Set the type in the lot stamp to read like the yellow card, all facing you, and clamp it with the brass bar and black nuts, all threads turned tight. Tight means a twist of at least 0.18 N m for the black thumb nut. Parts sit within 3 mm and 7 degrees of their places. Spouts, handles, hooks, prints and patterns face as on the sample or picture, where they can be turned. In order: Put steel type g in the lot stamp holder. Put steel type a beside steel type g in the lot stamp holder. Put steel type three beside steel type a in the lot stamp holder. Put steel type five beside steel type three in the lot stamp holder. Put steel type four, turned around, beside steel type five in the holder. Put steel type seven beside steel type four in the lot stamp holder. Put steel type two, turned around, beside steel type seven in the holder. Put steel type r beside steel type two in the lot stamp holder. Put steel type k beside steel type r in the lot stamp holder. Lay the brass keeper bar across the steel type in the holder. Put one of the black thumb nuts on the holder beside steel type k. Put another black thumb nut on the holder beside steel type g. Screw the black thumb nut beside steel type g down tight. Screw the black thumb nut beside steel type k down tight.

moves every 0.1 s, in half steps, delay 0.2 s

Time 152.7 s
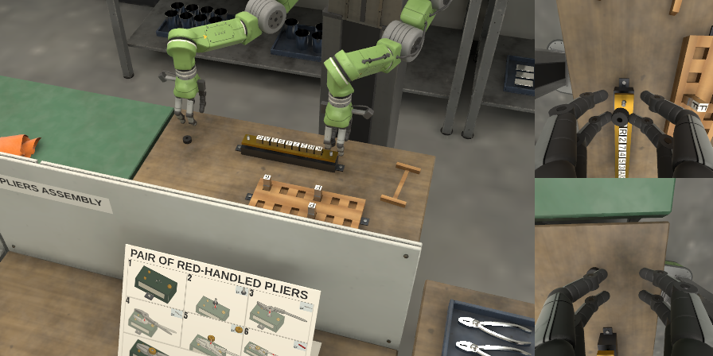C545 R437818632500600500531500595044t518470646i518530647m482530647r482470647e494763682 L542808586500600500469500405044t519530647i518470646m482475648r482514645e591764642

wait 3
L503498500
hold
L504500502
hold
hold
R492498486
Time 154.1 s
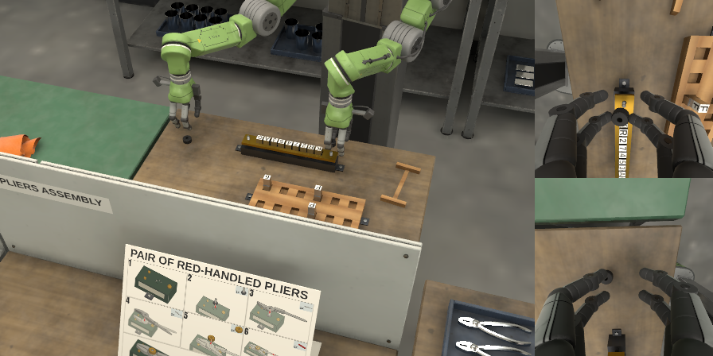C545 R432818626500600500531500595044t518470646i518530647m482530647r482470647e490762678 L542809586500600500469500405044t519530647i518470646m482475648r482514645e591764643

R491498485
R494498489
R497498492
R496498495
hold
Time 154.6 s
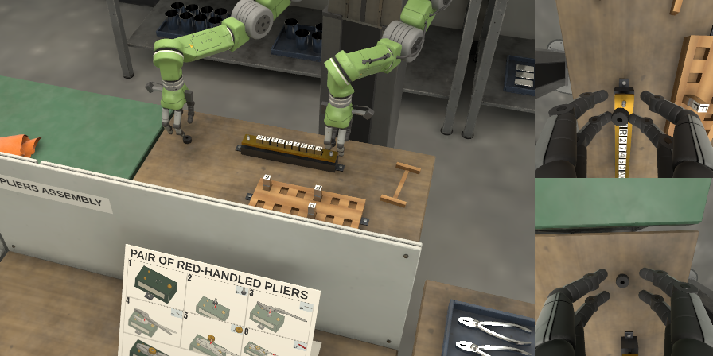C545 R428817619500600500531500595044t518470646i518530647m482530647r482470647e484761672 L542809586500600500469500405044t519530647i518470646m482475648r482514645e591764643

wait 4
R503498500
hold
hold
hold
R503510500
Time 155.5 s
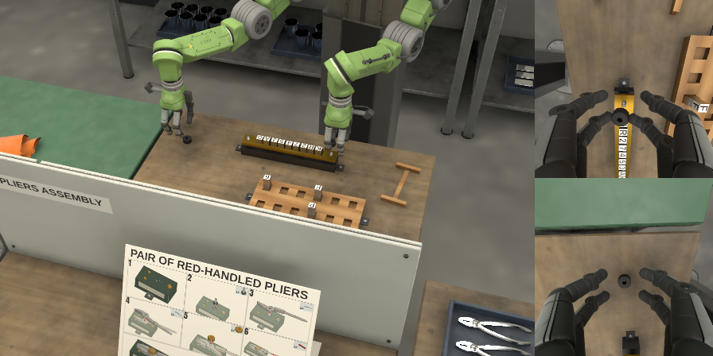C545 R428817619500600500531500595044t518470646i518530647m482530647r482470647e484761672 L542809586500600500469500405044t519530647i518470646m482475648r482514645e591764643

R503526500
R502538503
R501540502
R503534500
R503526500
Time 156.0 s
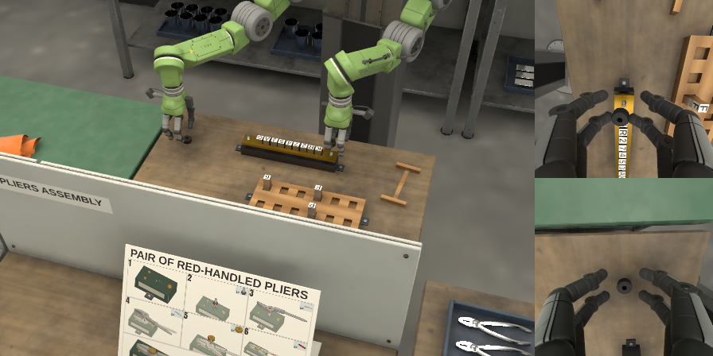C545 R428824619500600500531500595044t518470646i518530647m482530647r482470647e484763672 L542809586500600500469500405044t519530647i518470646m482475648r482514645e591764643

R502514503
hold
hold
hold
Rm500488500r500512500
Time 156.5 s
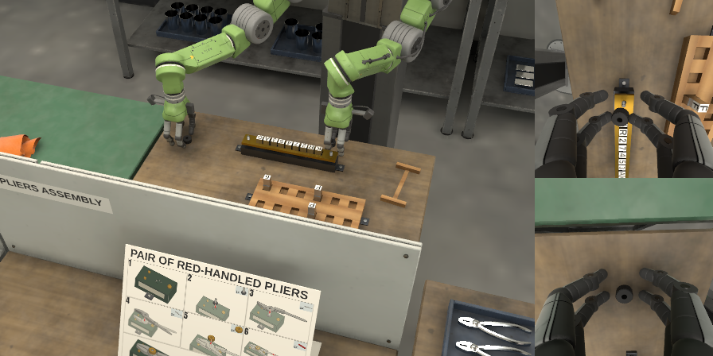C545 R428828619500600500531500595044t518470646i518530647m482530647r482470647e484765672 L542809586500600500469500405044t519530647i518470646m482475648r482514645e591764643

hold
Rm500489500r500511500
hold
Rm500493499r500507499
Rm500490498r500510498
Rm500487497r500512497
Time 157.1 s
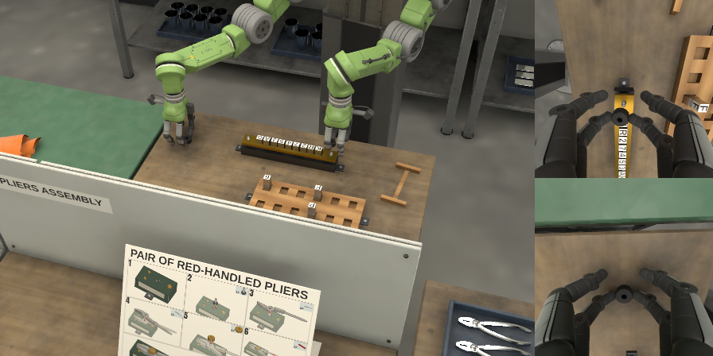C545 R428828619500600500531500595044t518470646i518530647m482520647r482480647e485765672 L542809586500600500469500405044t519530647i518470646m482475648r482514645e591764643

Rm500485495r500515495
Rm500483494r500517494
Rm500483493r500518493
hold
hold
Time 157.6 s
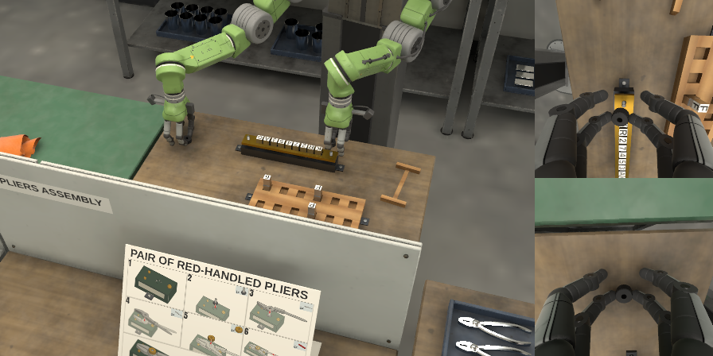C545 R428828619500600500531500595044t518470646i518530647m482518648r482481648e485765672 L542809586500600500469500405044t519530647i518470646m482475648r482514645e591764643

R504476499
R512452499
R535440493
R563444487
R582450482
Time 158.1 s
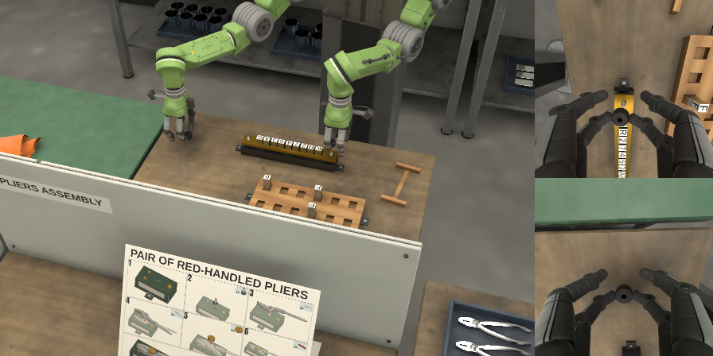C545 R430822619500600500531500595044t518470646i518530647m482518647r482481647e485764672 L542809586500600500469500405044t519530647i518470646m482475648r482514645e591764643

R592458479
R597464478
R597464478
R597464478
R595464479
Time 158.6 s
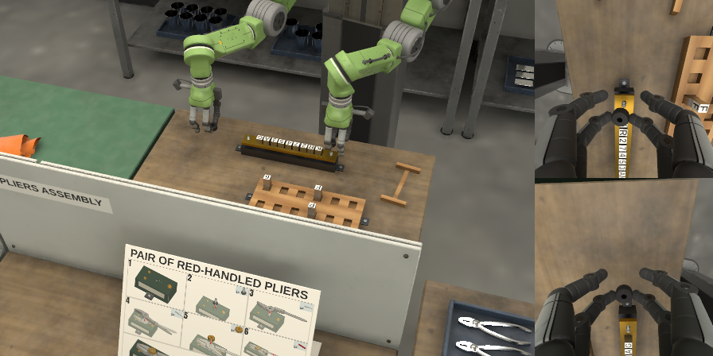C545 R452811613499600500531500595044t518470646i518530647m482518647r482481647e495762675 L542809586500600500469500405044t519530647i518470646m482475648r482514645e591764642

R588468480
R575476482
R547498492
R520518497
R506524501
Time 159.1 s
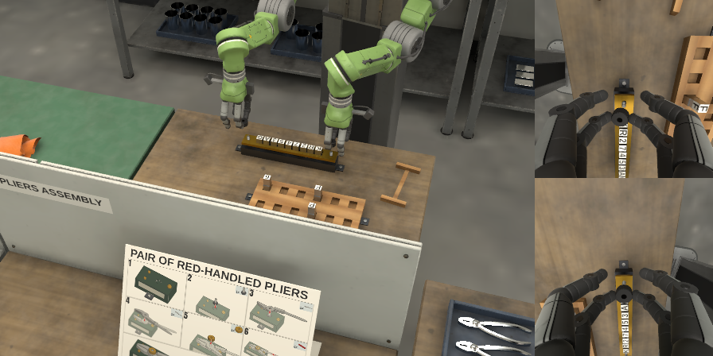C545 R474803608499600500531500595044t518470646i518530647m482518647r482481647e502759677 L542809586500600500469500405044t519530647i518470646m482475648r482514645e591764642

R501518502
R501512502
R501508502
hold
hold
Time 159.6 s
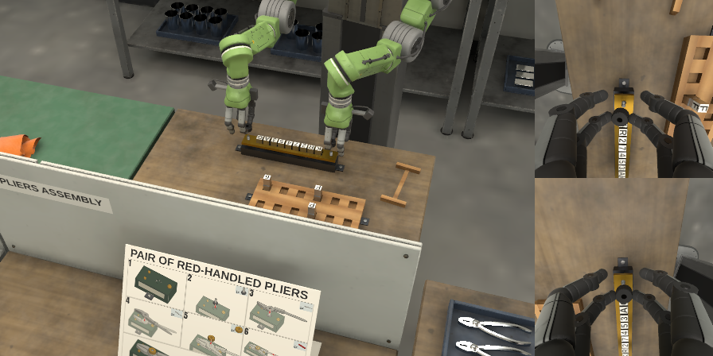C545 R475808608500600500531500595044t518470646i518530647m482518647r482481647e503762678 L542809586500600500469500405044t519530647i518470646m482475648r482514645e591764642

hold
hold
hold
R500500503
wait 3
L502506493513500497500
R501500502 L503510485525500493500
R502510499500500503500 L502512486519500495500
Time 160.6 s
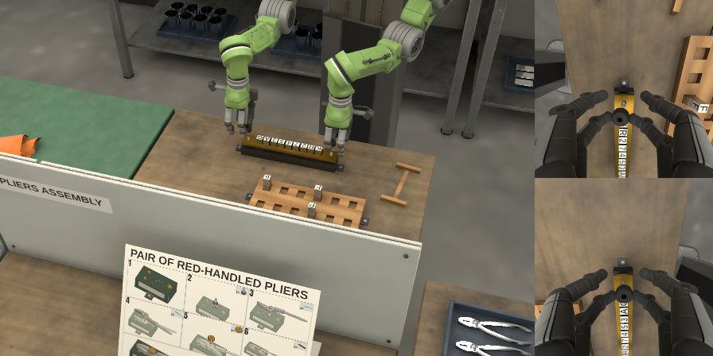C545 R475809608500600500531500595044t518470646i518530647m482518647r482481647e503762678 L542809586500600501469501405044t519530647i518470646m482475648r482514645e591764642

R502520496 L499512496
R504520499 L501516502
R504516502 L502514503
R502512503 L502512503
R500508503 L501508502
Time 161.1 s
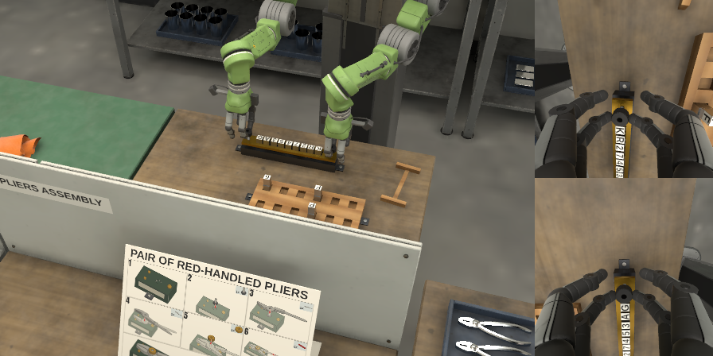C545 R475812607499600500531500595044t518470646i518530647m482518647r482481647e503764678 L542813584503599512469513406044t519530647i518470646m482475648r482514645e587762636

R500508500 L500508500
R500508500 L500508500
R501508502 L500510503
R501508502 L501510504
hold
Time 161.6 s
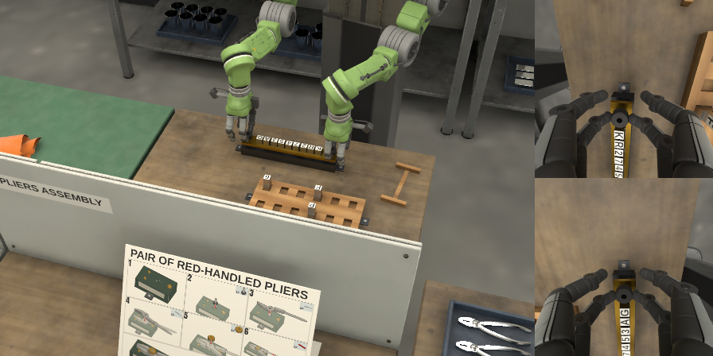C545 R475815607499600500531500595044t518470646i518530647m482518647r482481647e503766678 L542816583503599512469512406044t519530647i518470646m482475648r482514644e587764637

hold
hold
R500502503501500502500 L502496499
L503492500
L501492502
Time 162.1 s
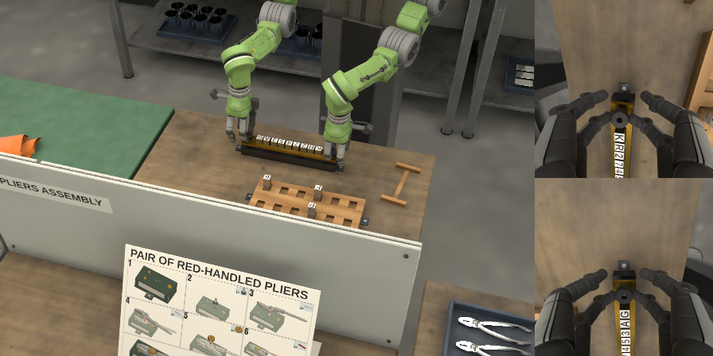C545 R475816607499600500531500595044t518470646i518530647m482519647r482482647e503766678 L542816584503599512469512406044t519530647i518470646m482475648r482514644e587765637

hold
hold
hold
L501498502
L500496503499500498500
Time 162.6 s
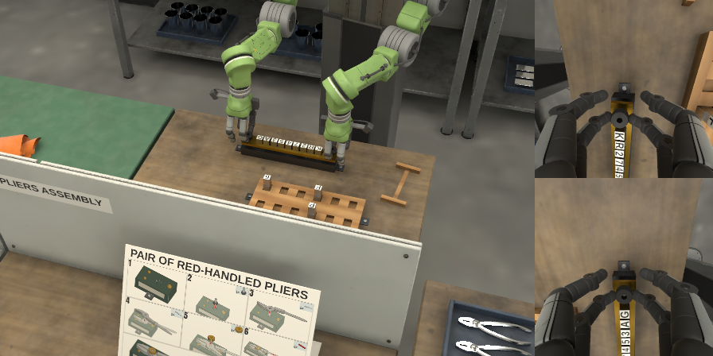C545 R475816607498600500531500595044t518470646i518530647m482519647r482482647e503766678 L543815584503599512469512406044t519530647i518470646m482475648r482514644e587764637

L500494503495500494500
L497492502490500490500
L495492504487500487500
L495494506486500485500
L495498506486500485500
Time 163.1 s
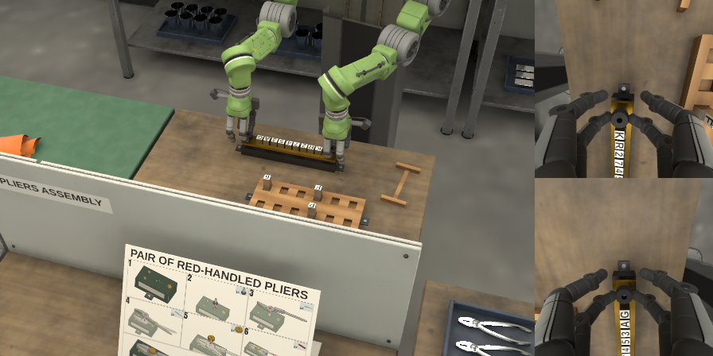C545 R475816607498600500531500595044t518470646i518530647m482519647r482482647e503766678 L542814584508599507470509405044t519530647i518470646m482475648r482514644e587764637

L496498505490500490500
hold
hold
hold
L500502500500500503500
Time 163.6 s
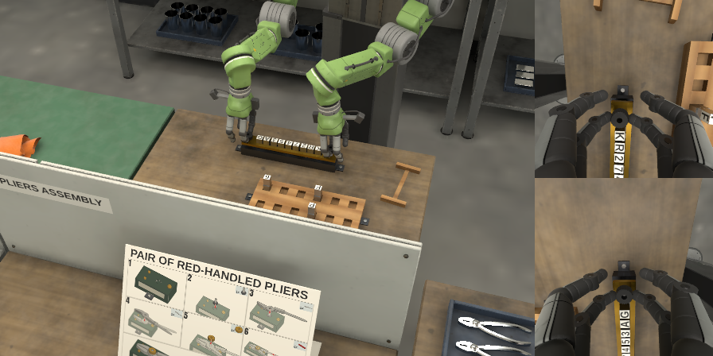C545 R475816607498600500531500595044t518470646i518530647m482519647r482482647e503766678 L542814584517599499470504405044t519530647i518470646m482475648r482514644e586763639

L500502500499500506500
L501504502
L501504502
L501504502
L501504502
L501504502
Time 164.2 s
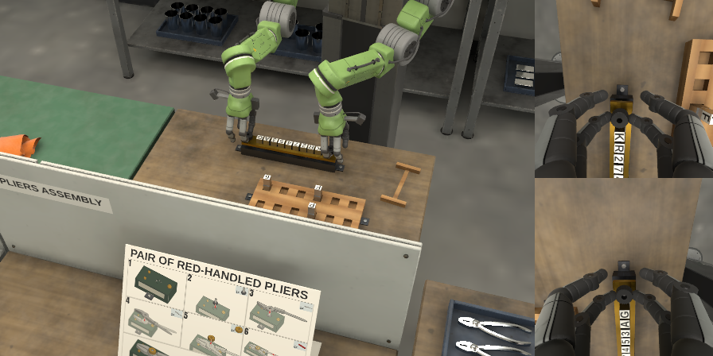C545 R475816607498600500531500595044t518470646i518530647m482519647r482482647e503766678 L542815584514599499470503405044t519530647i518470646m482475648r482514644e587764639

L501504502
L500504500
L500506500
hold
hold
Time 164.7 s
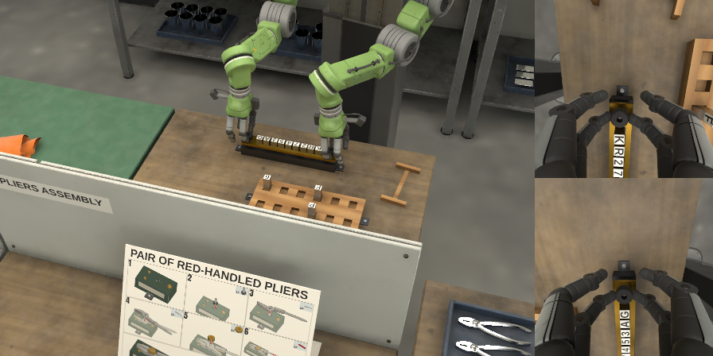C545 R475816607498600500531500595044t518470646i518530647m482519647r482482647e503766678 L542816584514599499470503405044t519530647i518470646m482475648r482514644e587765639

Rt500502500i500497500m500498499r500502499 L502500503499500506500t500497500i500502500m500505498r500505502
Rt500505500i500495500 L504500505500502510500t500495500i500504500
Ri500495500 L505500504501502512500t500495500r500504502
Rt500504500i500495500m500498499r500502499 L507498502501500514500t500495500i500504500m500503499r500502501
Rt500501500i500497500m500496499r500505499 L505496504501500514500i500504500
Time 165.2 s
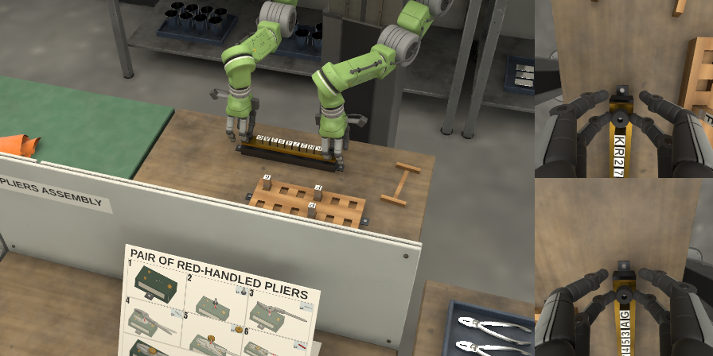C545 R475816607498600500531500595037t518473646i518527647m482520647r482481647e503766678 L542817585509600499469502405038t519527647i518472646m482477647r482517646e589767641

Rt500502500m500503500r500497500 L505496504501500512500t500499500i500501500m500504499r500498500
Rt500502500m500504500r500496500 Lt500499500i500502500m500500499r500504500
L501498502500500503500r500504500
R501498502m500501500 Lr500504500
Rr500500499
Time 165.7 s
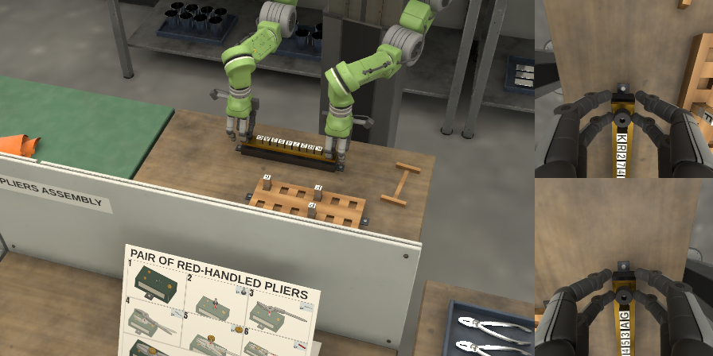C545 R475816607498600501531500595030t518477646i518523647m482522647r482478647e503766678 L543816585500600500469500405031t519523647i518476646m482478647r482519647e591768643

Rr500501500
hold
R499498498 L504498505
R493498485499500498500 L508498517e510494513
R489496473498500497500 L510500530e516494521
R503496475 L496500528r500499500
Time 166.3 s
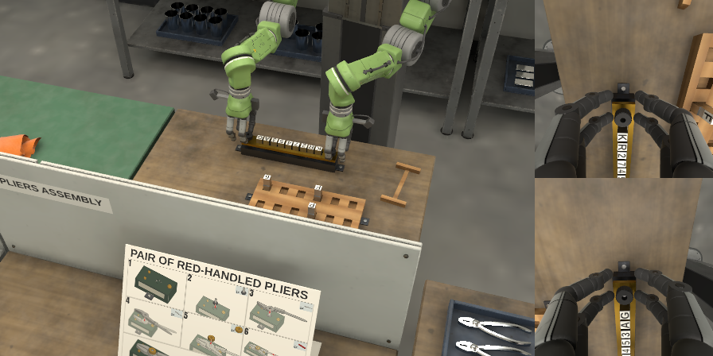C545 R475816606499600500531500595030t518477646i518523647m482524647r482478647e503766677 L543816586500600500469500405029t519522647i518477646m482477646r482523647e592768644

R519498483m500491498 L480502520
R527498489m500486497 L475502514r500488498
R523498497m500485497 L478500504r500486497
R517498532m500485497 L485500471r500487497
R509498564 L495498441
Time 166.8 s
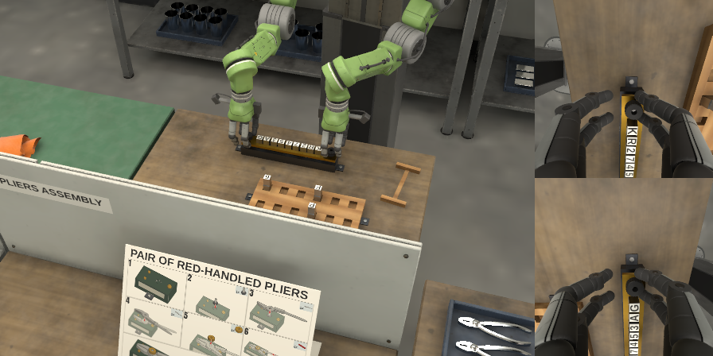C545 R478816602500600500531500595030t518477646i518523647m482528647r482478647e502765674 L540816590500600500469500405029t519522647i518477646m482477646r482527647e593768645

R488500557m500499500 L515498448r500501500
R468500530m500504501 L535498473r500504501
R453502518503500500500m500506501r500510498 L549500482m500511498r500505501
R457502510m500504501r500516497 L545498490m500516498r500503501
R475502471r500516496 L526498528m500516497
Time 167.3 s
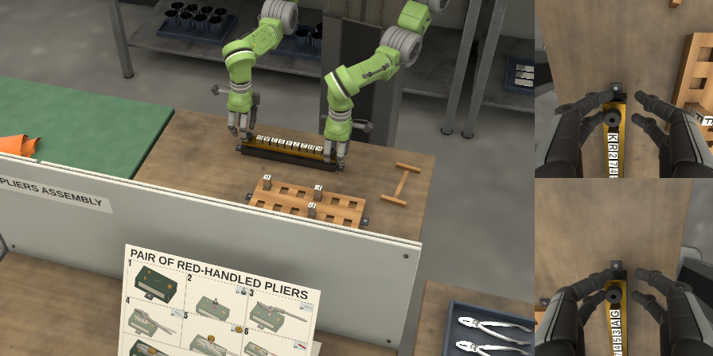C545 R475815612500600499531501595030t518477646i518523647m482519646r482466649e505766683 L543816581500600501469501405029t519522647i518477646m482465648r482520646e589767640

R497500437r500506498 L505500565m500506499
R521498446r500499500 L481500557m500499500
R538498473r500496501 L465500530m500497501
R546498484m500491498 L459500519m500497501r500493499
R538498493m500485497 L465502510r500487498
